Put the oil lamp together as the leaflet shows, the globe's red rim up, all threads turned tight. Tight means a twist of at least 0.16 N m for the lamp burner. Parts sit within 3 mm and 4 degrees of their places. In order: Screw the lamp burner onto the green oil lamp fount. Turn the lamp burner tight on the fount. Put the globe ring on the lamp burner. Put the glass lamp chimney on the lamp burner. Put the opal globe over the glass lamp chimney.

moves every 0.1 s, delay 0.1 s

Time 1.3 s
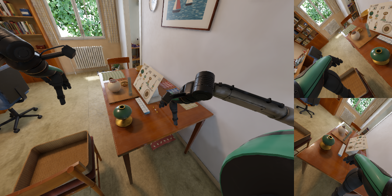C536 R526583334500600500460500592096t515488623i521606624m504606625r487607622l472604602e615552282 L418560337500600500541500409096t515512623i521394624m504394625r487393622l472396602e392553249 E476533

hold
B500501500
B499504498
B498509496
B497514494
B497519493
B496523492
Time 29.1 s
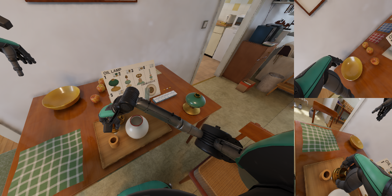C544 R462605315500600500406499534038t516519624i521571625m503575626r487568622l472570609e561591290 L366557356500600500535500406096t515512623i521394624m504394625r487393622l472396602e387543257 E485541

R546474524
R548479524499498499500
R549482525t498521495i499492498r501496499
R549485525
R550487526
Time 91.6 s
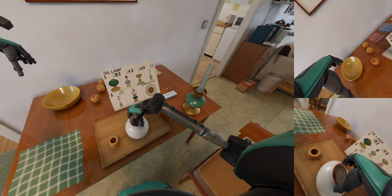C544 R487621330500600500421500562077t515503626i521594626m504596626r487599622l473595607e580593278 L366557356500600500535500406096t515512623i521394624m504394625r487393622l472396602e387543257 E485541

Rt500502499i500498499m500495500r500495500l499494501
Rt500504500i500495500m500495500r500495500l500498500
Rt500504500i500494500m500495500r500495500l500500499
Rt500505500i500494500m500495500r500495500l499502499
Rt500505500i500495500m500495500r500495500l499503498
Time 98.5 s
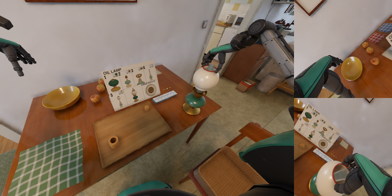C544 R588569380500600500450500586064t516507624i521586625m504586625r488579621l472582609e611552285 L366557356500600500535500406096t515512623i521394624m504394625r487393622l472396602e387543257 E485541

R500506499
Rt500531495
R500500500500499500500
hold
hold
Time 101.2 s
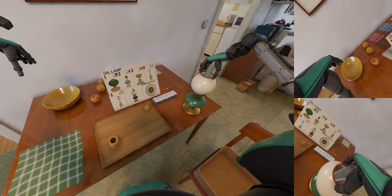C544 R589578381500600500449500586064t515507624i521585625m504586625r488579621l472582609e612555282 L366557356500600500535500406096t515512623i521394624m504394625r487393622l472396602e387543257 E485541

Rt500508500i500496500m500498500r500499500
Rt500499500i500501500m500501500r500501500
R499499500t500499500i500501500m500501500l500502500
Rt500499500i500502500m500502500r500502500l500503500
Rt500499500i500502500m500502500r500503500l500503500
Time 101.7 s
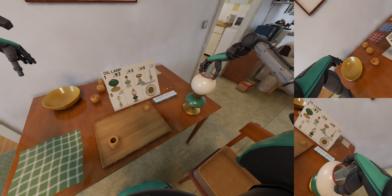C544 R589578381500600500449500586068t515505624i521587625m504587625r487580621l472582609e612555282 L366557356500600500535500406096t515512623i521394624m504394625r487393622l472396602e387543257 E485541

Rt500495500i500505500m500505500r500508500l500506500
Rt500490500i500510500m500510500r500515500l500511498
Rt500490500i500511500m500511500r500514500l501511496
Rm500507500r500511500l500509496
Rt501499500r500506500
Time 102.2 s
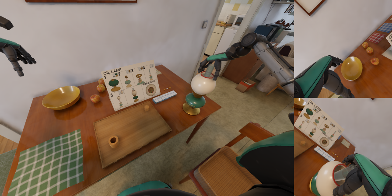C544 R588577381500600500449500586085t514496624i521596625m504596625r487593622l472593608e612555282 L366557356500600500535500406096t515512623i521394624m504394625r487393622l472396602e387543257 E485541

hold
hold
hold
R501497499
R501487499
R500474500
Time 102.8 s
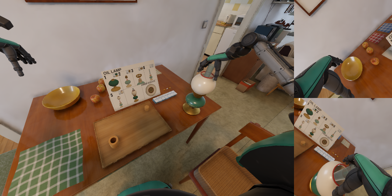C544 R588577381500600500449500586092t515493624i521601625m504600625r487601622l472598605e612555282 L366557356500600500535500406096t515512623i521394624m504394625r487393622l472396602e387543257 E485541

R500461500
R500453500
R503453500
R508460501l500502499
R521473502
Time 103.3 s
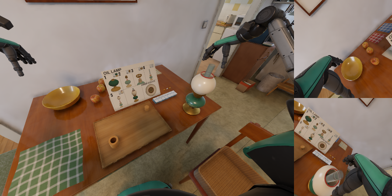C544 R589557381500600500449500586092t515493624i521601625m504600625r487601622l472598605e609550288 L366557356500600500535500406096t515512623i521394624m504394625r487393622l472396602e387543257 E485541

R532485503
R543494503
R546498503
R540500503
R528500503
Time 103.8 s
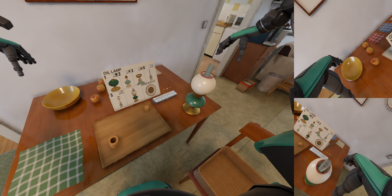C544 R607551382499600500449500586092t515493624i521601625m504600625r487601622l472600605e607544292 L366557356500600500535500406096t515512623i521394624m504394625r487393622l472396602e387543257 E485541

R515500501
hold
hold
hold
hold
hold
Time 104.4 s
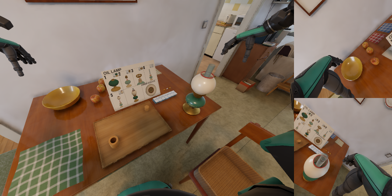C544 R613552382500600500449500586092t515493624i521601625m504600625r487601622l472600605e606542293 L366557356500600500535500406096t515512623i521394624m504394625r487393622l472396602e387543257 E485541

R501499501
hold
hold
hold
hold
hold
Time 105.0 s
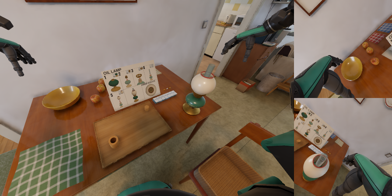C544 R613551383500600500449500586092t515493624i521601625m504600625r487601622l472600605e606542293 L366557356500600500535500406096t515512623i521394624m504394625r487393622l472396602e387543257 E485541

hold
hold
R500500500
hold
hold
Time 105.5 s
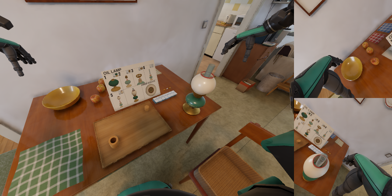C544 R613551383500600500449500586092t515493624i521601625m504600625r487601622l472600605e606542293 L366557356500600500535500406096t515512623i521394624m504394625r487393622l472396602e387543257 E485541

done
